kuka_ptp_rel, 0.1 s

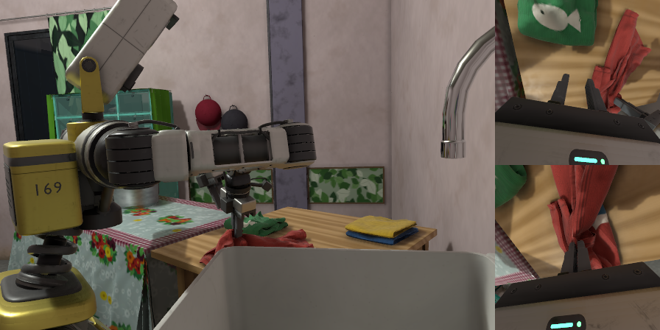R joints 90 14 -102 98 -96 62 86, 415 57 78, 10 27 -96, 0 -96 -27, 4. L joints 73 60 -73 109 81 -74 -130, 468 222 122, 25 -24 -94, 0 -97 25, 32. Torso joints 307. Base. Camera -169 -877 400, 56 82 -12, 82 -56 -5

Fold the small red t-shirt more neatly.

R: PTP_REL {A1 -0.18, A2 -0.21, A3 -0.07, A4 -0.27, A5 -0.13, A6 -0.10, A7 -0.02}
R: GRIP(5.8)
